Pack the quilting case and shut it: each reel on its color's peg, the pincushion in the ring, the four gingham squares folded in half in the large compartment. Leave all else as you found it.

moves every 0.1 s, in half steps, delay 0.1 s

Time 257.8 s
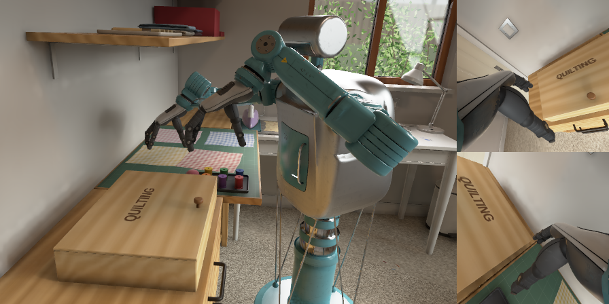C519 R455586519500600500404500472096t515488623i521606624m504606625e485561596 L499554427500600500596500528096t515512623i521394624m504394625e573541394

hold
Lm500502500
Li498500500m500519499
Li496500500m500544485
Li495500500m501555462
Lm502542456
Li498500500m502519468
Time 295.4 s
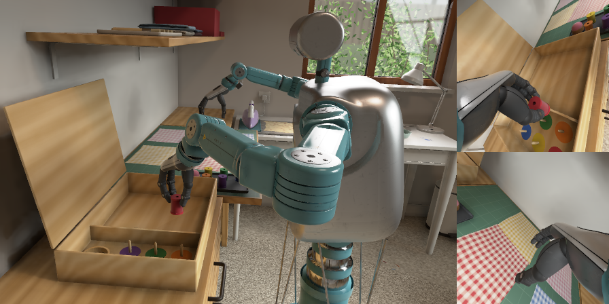C519 R489583620500600500400500497073t515503625i521591625m504591625e583550626 L475594435500600500579500438023t515474624i524436626m506436625e534548362

L512504407499494498500e586484480
L512520414499494498500
L511540428
L508554454
L503556477
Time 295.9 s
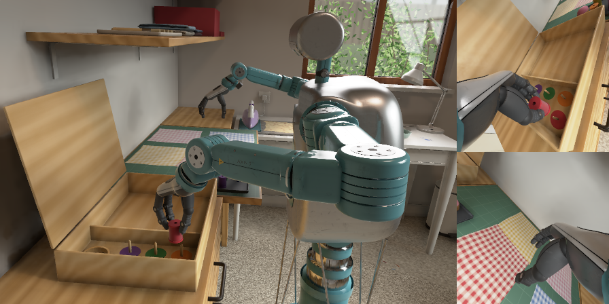C519 R489583620500600500400500497073t515503625i521591625m504591625e583550626 L478600413500600500581500442023t515474624i524436625m506436625e554544357

L500544493
L502530499
hold
L500504500
hold
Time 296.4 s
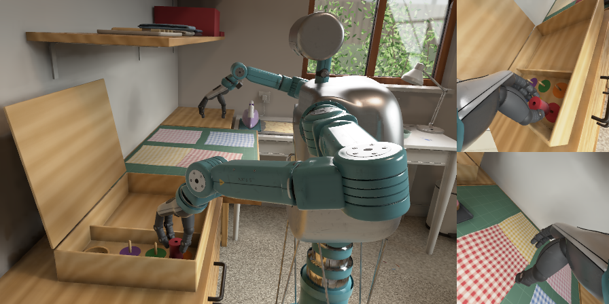C519 R489583620500600500400500497073t515503625i521591625m504591625e583550626 L478609411500600499581499442023t515474624i524436625m506436625e555543357

hold
L500502500
L498506501501500502500
L498510501
L498512501
L500514500
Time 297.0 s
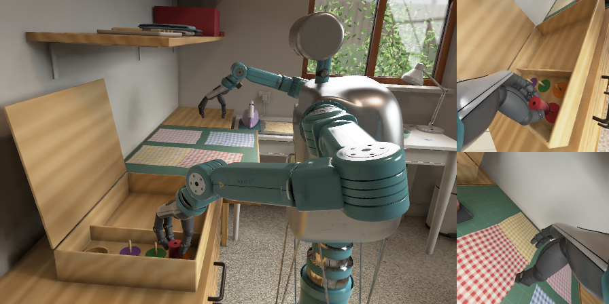C519 R489583620500600500400500497073t515503625i521591625m504591625e583550626 L478610411500600500581500442023t515474624i524436625m506436625e554543357

L500516500
L500516500
L500516500
L500514500
L500512500
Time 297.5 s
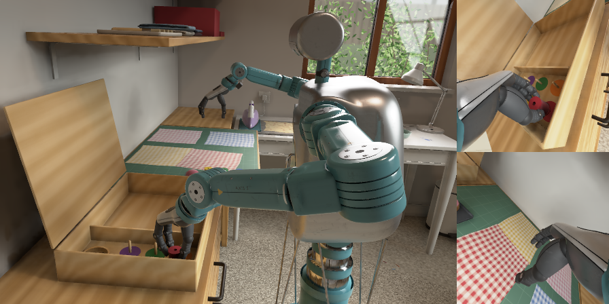C519 R489583620500600500400500497073t515503625i521591625m504591625e583550626 L478615411500600500581500442023t515474624i524436625m506436625e553544357

L500510500
hold
L500502500
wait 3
L500502500
L500506500
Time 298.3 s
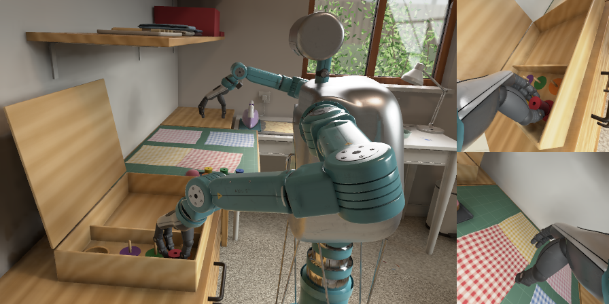C519 R489583620500600500400500497073t515503625i521591625m504591625e583550626 L478616411500600500581500442023t515474624i524436625m506436625e552544357

L500510500
L500512500
L500512500
L500512500
L500510500
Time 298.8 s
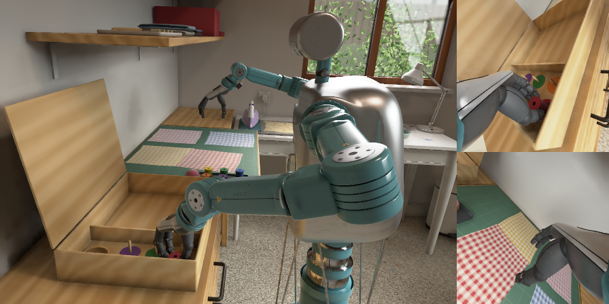C519 R489583620500600500400500497073t515503625i521591625m504591625e583550626 L478619411500600500581500442023t515474624i524436625m506436625e551545357

L500506500
L500504500
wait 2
Lt502490498i499507498m500503499
Lt501497500i500502500m500501500
Lt500501500i500499500m500499500
Lt500501500i500498500m500498500
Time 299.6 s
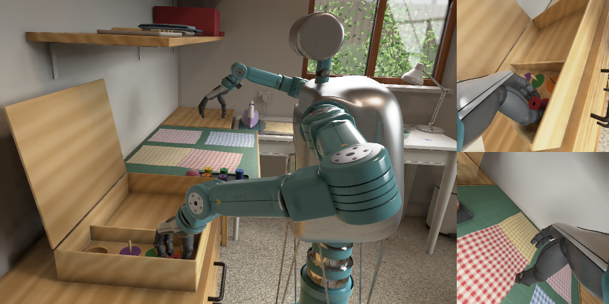C519 R489583620500600500400500497073t515503625i521591625m504591625e583550626 L478620412499600500581500442025t515476624i525436625m506436625e551545358

Lt500501500i500498500m500498500
Lt500502500i500497500m500497500
Lt500505500i500493500m500493500
Lt500506500i500493500m500492500
Lt500503500
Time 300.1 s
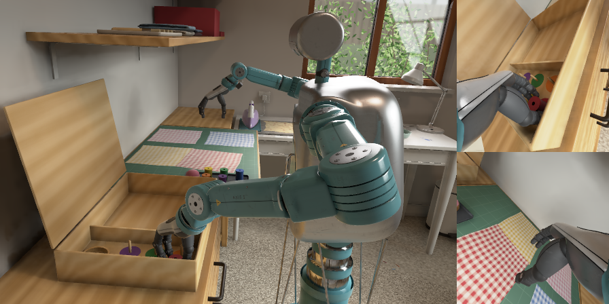C519 R489583620500600500400500497073t515503625i521591625m504591625e583550626 L478620412500600500581500442034t515479624i525430625m506430625e551545358

Lt501500500i499497500
Lt500499500
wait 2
L500486500
L500468500
L500448500
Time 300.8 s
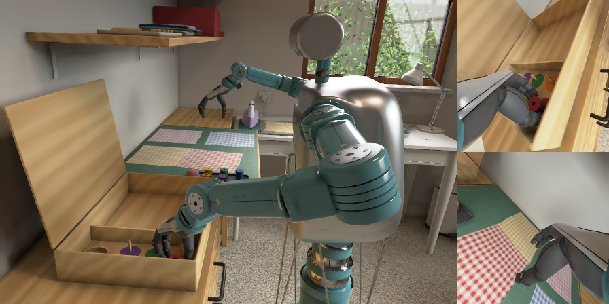C519 R489583620500600500400500497073t515503625i521591625m504591625e583550626 L478619412500600500581500442040t515481624i524426625m506426625e551545357

L498434504
L491432524502502499500
L484440549502506499500
L481454569500508500500
L482468585500510500500
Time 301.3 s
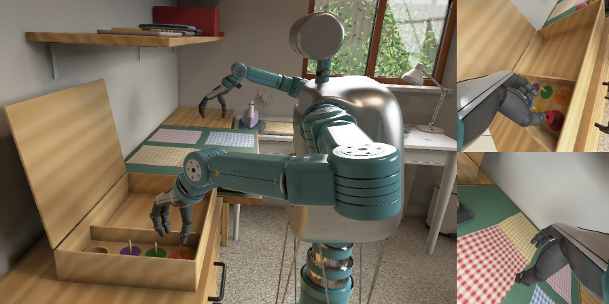C519 R489583620500600500400500497073t515503625i521591625m504591625e583550626 L476603417500600500580500440040t515481624i524426625m506426625e551544358

L493482590500512500500
L505494595500512500500
L510500596500512500500
L511502598501514502500e422514532
L510502596501514502500
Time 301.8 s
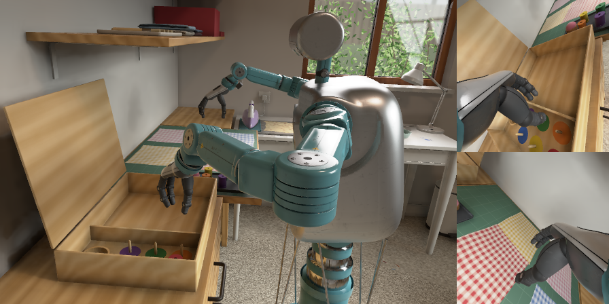C519 R489583620500600500400500497073t515503625i521591625m504591625e583550626 L476599441500600500574500432040t515481624i524426625m506426625e531550363

L510498596500514500500
L511500598500514500500
L510502596500512500500
L512502595500512500500
L513500597502514499500
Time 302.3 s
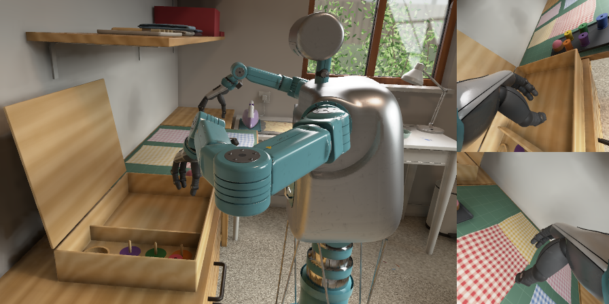C519 R489583620500600500400500497073t515503625i521591625m504591625e583551626 L479599467500600500565500424040t515481624i524426625m506426625e509554377

L511500598503514501500
L510500596501514502500e443506585
L510500596500512500500e449502588
L510500596500512500500e456504591
L510500596501514502500e463506591
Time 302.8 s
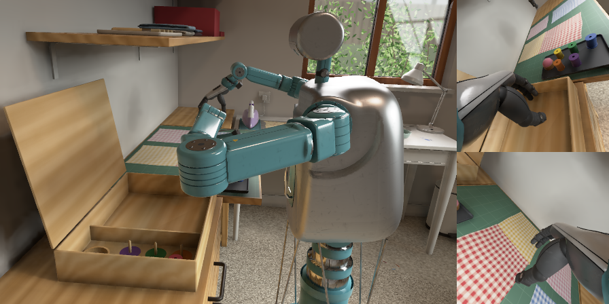C519 R489583620500600500400500497073t515503625i521591625m504591625e583550626 L482599493500600500555500416040t515481624i524426625m506426625e493556400

L510500596501514502500e470504592
L512500595500514500500e478502592
L512502595500512500500e484504588
L510512592503512501500e491508584
L507528584503510501500
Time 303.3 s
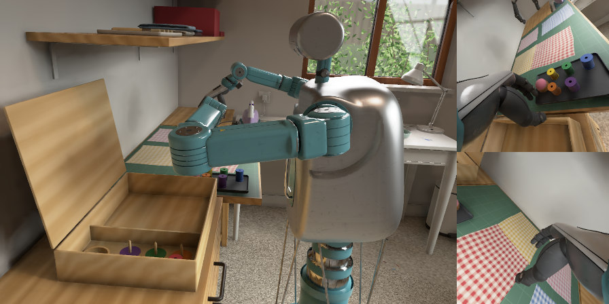C519 R489583620500600500400500497073t515503625i521591625m504591625e583550626 L485600519500600499544499410040t515481624i524426625m506426625e485557425

L506550569502508499500
L504566554501506502500
L500570532501504502500
L500564512
L498548501
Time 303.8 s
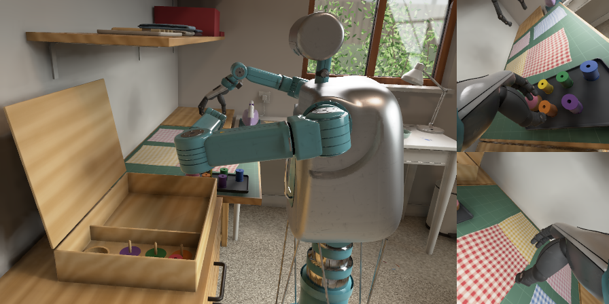C519 R489583620500600500400500497073t515503625i521591625m504591625e583550626 L487613536500600500537500407040t515481624i524426625m506426625e487565441

L499532498
hold
L499504498
hold
hold
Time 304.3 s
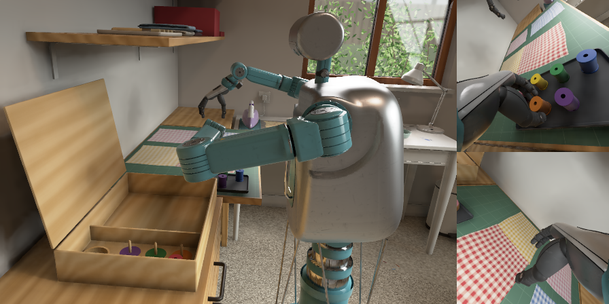C519 R489583620500600500400500497073t515503625i521591625m504591625e583550626 L487620536499600500537500407040t515481624i524426625m506426625e488569441

L503502501t500497500i500503500m500502500
L504502500t500495500i500505500m500505500
Lt500495500i500505500
Lt500495500i500505500m500505500
Lt500496500i500505500m500505500
Lt500496500i500505500
